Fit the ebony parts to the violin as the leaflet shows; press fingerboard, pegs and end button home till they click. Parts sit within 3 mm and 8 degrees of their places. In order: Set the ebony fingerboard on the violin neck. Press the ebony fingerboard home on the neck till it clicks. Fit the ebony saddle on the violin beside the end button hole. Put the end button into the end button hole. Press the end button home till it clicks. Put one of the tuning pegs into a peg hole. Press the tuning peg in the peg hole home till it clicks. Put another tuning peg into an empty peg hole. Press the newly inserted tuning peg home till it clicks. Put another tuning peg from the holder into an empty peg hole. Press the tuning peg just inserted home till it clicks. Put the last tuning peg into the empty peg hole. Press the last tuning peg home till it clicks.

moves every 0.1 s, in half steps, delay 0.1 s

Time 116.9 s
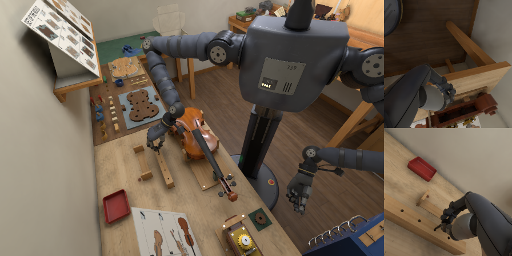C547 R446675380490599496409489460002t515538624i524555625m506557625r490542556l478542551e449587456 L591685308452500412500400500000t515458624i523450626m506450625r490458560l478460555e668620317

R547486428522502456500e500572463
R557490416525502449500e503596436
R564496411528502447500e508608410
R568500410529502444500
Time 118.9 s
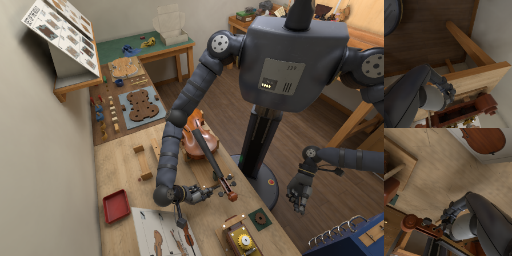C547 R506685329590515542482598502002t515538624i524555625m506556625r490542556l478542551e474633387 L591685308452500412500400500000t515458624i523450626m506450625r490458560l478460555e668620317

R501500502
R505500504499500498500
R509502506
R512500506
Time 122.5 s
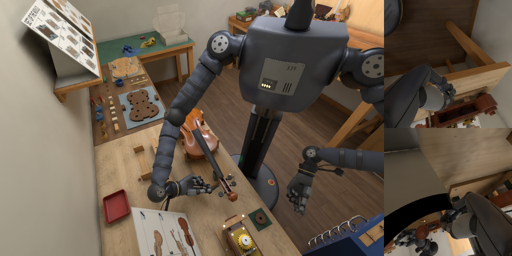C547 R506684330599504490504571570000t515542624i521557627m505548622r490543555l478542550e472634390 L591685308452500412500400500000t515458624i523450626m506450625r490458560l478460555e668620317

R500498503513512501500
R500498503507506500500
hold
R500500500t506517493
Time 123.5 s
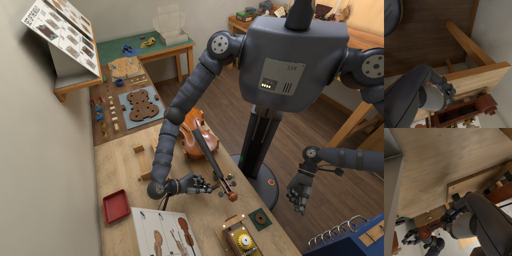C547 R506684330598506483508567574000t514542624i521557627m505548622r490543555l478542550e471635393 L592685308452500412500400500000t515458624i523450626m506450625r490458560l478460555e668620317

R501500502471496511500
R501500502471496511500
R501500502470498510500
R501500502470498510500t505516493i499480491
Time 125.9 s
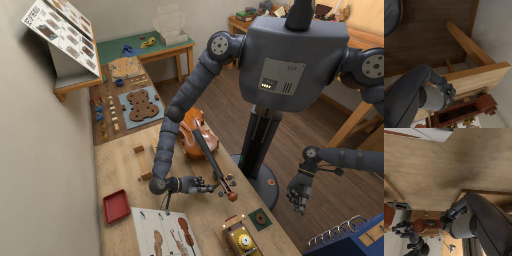C547 R508685331600492496509591540000t516541624i519557626m505548621r490543555l478542550e471637398 L591685308452500412500400500000t515458624i523450626m506450625r490458560l478460555e668620317

Rt504518493m500499500
Rt497518493i504480492
Rt493518493
R500500500494500502500t492518493
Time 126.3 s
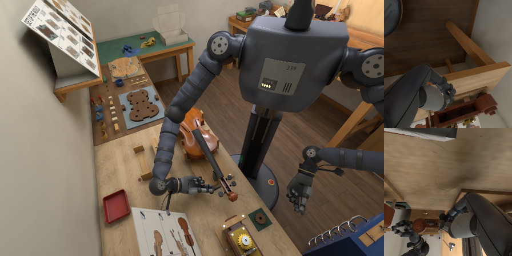C547 R508685331600492497509591540000t523540624i516556626m505546620r490543555l478542550e471637397 L591685308452500412500400500000t515458624i523450626m506450625r490458560l478460555e668620317

R500498500486500505500
R498498501479502508500t493518493
R500498503474504509500
R500498503473504510500
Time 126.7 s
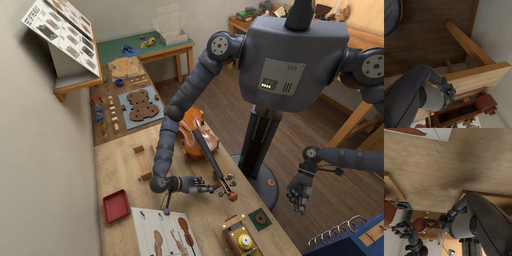C547 R508685331600495497505595531000t518540625i516557626m505546620r490543555l478542550e470637401 L592685308452500412500400500000t515458624i523450626m506450625r490458560l478460555e668620317

R500498503471502511500t496519492
R498498501471502511500
R498498501473504510500
R500500503473504510500
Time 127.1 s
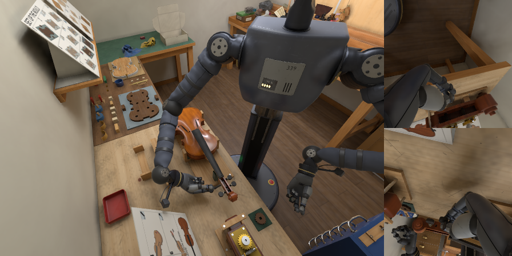C547 R507685332600503495497599510000t515539625i516557626m505546621r490543555l478542550e468637410 L591685308452500412500400500000t515458624i523450626m506450625r490458560l478460555e668620317

R500498503473502510500t496519492i504480492
R500498503477502509500e491494529
R500500500484502505500i501483493
R500500500492502503500t499518493i495495498m500497499
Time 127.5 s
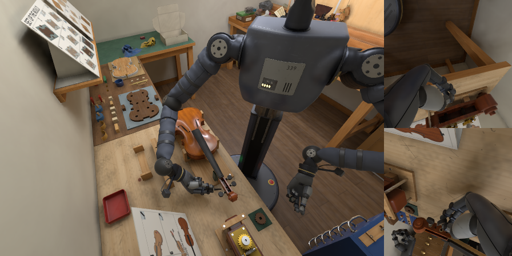C547 R507685332599510492489599490000t513541624i528551625m505548621r490543555l478542550e466637418 L592685308452500412500400500000t515458624i523450626m506450625r490458560l478460555e668620317

Rt506522491i494493497
R500500500500500500500
Ri496491496
Ri497491496m501495498
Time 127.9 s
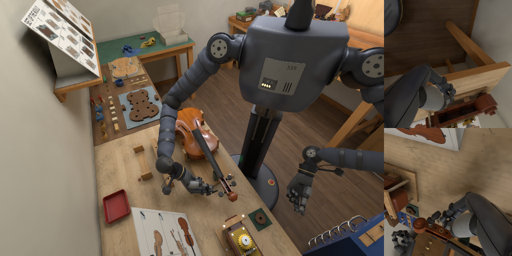C547 R507685332599511491488598487000t515546623i524550625m505549622r490543555l478542550e466637419 L592685308452500412500400500000t515458624i523450626m506450625r490458560l478460555e668620317

hold
hold
hold
hold
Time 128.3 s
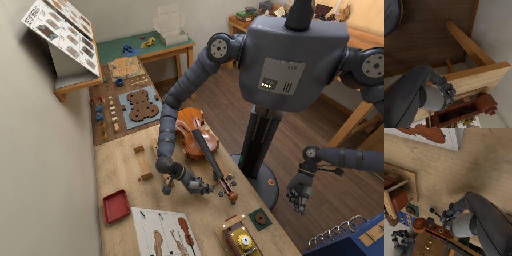C547 R507685332599511491488598487000t516546623i524550625m507549622r490543555l478542550e466637419 L591685308452500412500400500000t515458624i523450626m506450625r490458560l478460555e668620317

Rm499495498
Rt501509496i498496498m499499500r500501498l500501499
Rt500500499i499500500m499503502
Rt500499499i500501500m499504502r500500501l500500501
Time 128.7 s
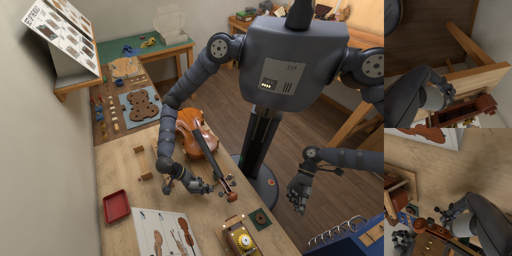C547 R507685332599511491488598487000t516546623i524550625m506549623r490543555l478542550e466637419 L591685308452500412500400500000t515458624i523450626m506450625r490458560l478460555e668620317

Rr500499503l501499503
Rt501500500i500500501r500499504l501498503
Rt500493502i502509503m499498498r500499502
Rt500479504i501524504m499490484r500499502l501499501
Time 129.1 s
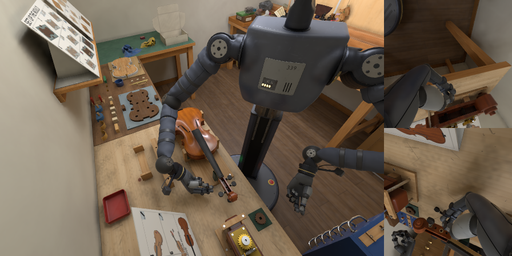C547 R507685332599511491488598487000t515544623i524552625m505553624r490542557l478541552e466637419 L591685308452500412500400500000t515458624i523450626m506450625r490458560l478460555e668620317

Rt500458503i497539501m500487465r500498503l500500502
Rt500453499i492542497m499494457r500497504l500499503
Rt500464496i493530495m501502469r500499506
Rt500481496i495517495m501504485l501498504
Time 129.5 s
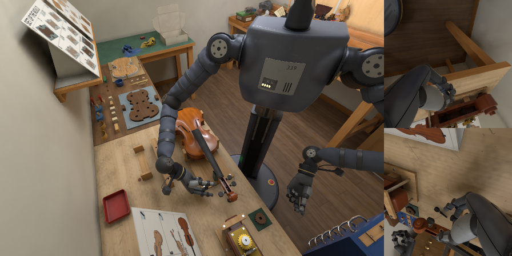C547 R507685332599511491488598487042t515507627i523589628m504540590r490540561l478540554e466637419 L591685308452500412500400500000t515458624i523450626m506450625r490458560l478460555e668620317

Rt500492498i496507498m501501496
Rm501500498r500500502
Rl500500502
R500500500496498501500t500513502i499485502
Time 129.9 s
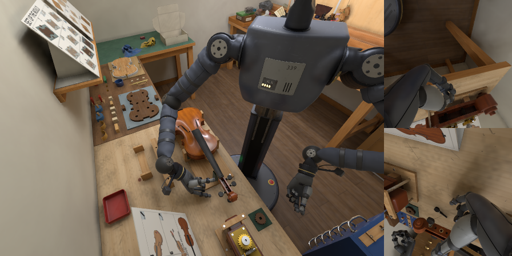C547 R507685332599511491488598487072t515487623i516606623m505543576r490540565l479538558e466637419 L591685308452500412500400500000t515458624i523450626m506450625r490458560l478460555e668620317

R499502498488492504500t500512502i499481502l500501501
R498502494478486507500t500512501
R496504488467478509500t500510500i500488500
R496504488458470514500t500509500i500488500
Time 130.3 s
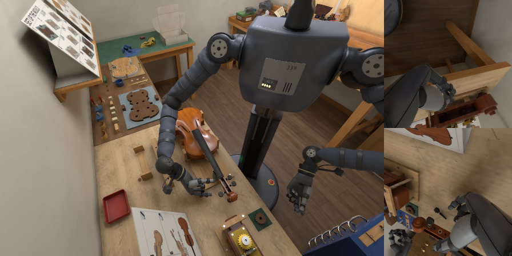C547 R507685331599513495486596477052t515499625i515589625m506544575r490540566l479539559e466637419 L591685308452500412500400500000t515458624i523450626m506450625r490458560l478460555e668620317

R495504486452468516500t500510500i500488500
R495504486449468515500t500510500i500489500
R496504488449466515500t500509500i500495500
R499504488449466515500t500509500i500496500
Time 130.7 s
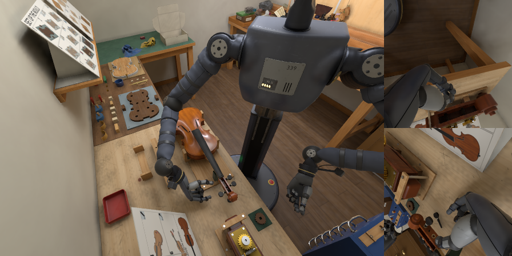C547 R506687329596526512486580442033t515511625i515575625m506544575r490540566l479539559e468638417 L591685308452500412500400500000t515458624i523450626m506450625r490458560l478460555e668620317

R496504488449466515500t500504500i500499500
R496504488449466515500t500503499i500492499m500500499r500501499
R497504490449466515500t500502500i500499500r500501500
R498504491451468514500t500505499i500495499
